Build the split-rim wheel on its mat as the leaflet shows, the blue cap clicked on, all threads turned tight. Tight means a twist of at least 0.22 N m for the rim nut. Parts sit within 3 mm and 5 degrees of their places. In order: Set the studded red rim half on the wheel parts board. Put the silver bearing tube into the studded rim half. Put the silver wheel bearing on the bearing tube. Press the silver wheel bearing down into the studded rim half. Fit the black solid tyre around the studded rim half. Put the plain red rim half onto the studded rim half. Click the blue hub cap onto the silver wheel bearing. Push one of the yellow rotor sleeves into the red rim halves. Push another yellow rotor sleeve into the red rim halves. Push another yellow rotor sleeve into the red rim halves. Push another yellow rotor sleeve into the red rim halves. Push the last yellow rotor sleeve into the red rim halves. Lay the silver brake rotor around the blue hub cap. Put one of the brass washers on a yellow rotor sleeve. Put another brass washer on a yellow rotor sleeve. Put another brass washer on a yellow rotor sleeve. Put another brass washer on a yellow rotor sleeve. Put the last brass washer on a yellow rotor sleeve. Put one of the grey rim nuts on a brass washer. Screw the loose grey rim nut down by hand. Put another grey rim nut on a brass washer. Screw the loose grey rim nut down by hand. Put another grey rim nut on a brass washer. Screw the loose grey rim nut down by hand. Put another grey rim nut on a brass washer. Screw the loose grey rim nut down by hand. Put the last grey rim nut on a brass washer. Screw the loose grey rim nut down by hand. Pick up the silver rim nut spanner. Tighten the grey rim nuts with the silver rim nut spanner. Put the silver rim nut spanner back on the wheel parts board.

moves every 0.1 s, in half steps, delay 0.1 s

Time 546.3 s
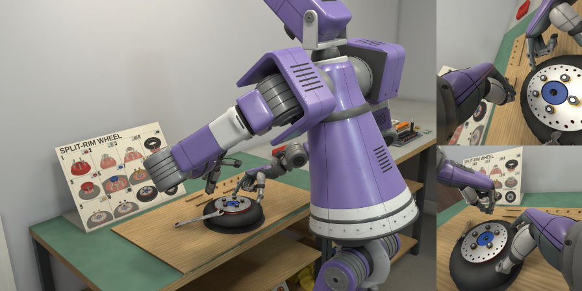C518 R516665597452576455430498572064t515491622i515596626m506543574r490540566e630615606 L486657596475597506492504400000t515458624i524449626m506450625r490459561e465600501

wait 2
Ri499499500
hold
Ri499500500
hold
Ri500501500
Ri500501499
Rt500501501i500502499
Lt500497498m500501499
hold
Lt500496499m500502499
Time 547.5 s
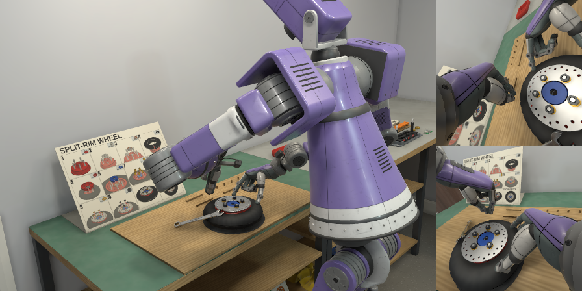C518 R516665597452575455430499572065t515491623i516598625m506543574r490540566e630615606 L486657596475597506492504400000t515458624i524449626m506450625r490459561e465600501

Rt500501500
hold
Ri499500500
hold
Ri499499500
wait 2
Ri500498500 Lt501497498m500501499
hold
Ri500497501
hold
Ri499496501 Lt500496499
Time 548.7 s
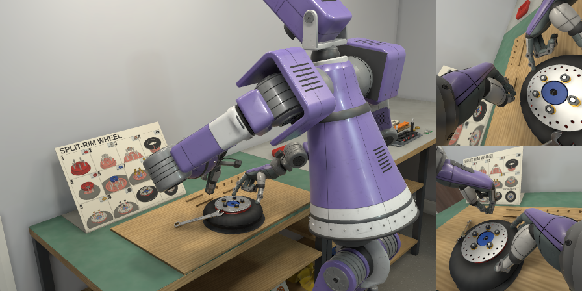C518 R516665597452576455430499572064t516491623i516598626m506543574r490540566e630615606 L486657596475597506492504400000t516458624i524449626m506450625r490459561e465600501

Ri499496501 Lm500502499
hold
hold
Lt500496499
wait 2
Ri499497500 Lr500500499
hold
Rt499502500i499498500
hold
Ri499497501
hold
Ri500496501 Lm499502500
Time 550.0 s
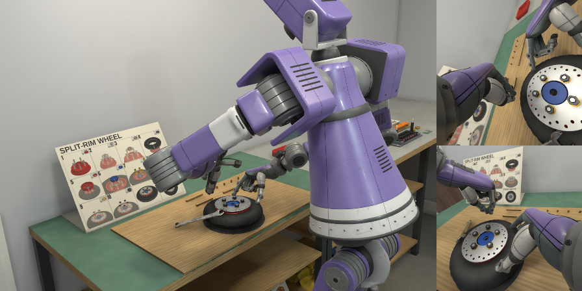C518 R516665597452575455430499572064t515491623i515597626m506543574r490540566e630615606 L486657596475597506492504400000t515458624i524449626m507450625r490459560e465600501

hold
hold
Ri499497500 Lm500502499
hold
Ri499498500 Lt501496499
Lt500496499
Ri500497501
Ri500496501
hold
hold
Lr500500501
hold
hold
hold
Ri499496501
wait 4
Ri499497500
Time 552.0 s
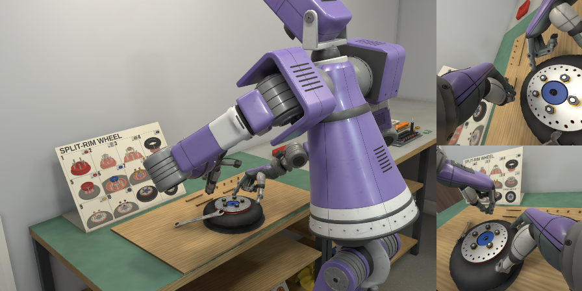C518 R516665597452575455430499572064t516491623i515597626m506543574r490540566e630615606 L486657596475597506492504400000t515458624i524449626m506450625r490459561e465600501

hold
Ri499498500
hold
hold
Ri500497501
hold
hold
hold
hold
hold
Ri499498500
hold
Ri499499500
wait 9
Ri500499500
hold
hold
Ri500498500
hold
hold
Ri499497501
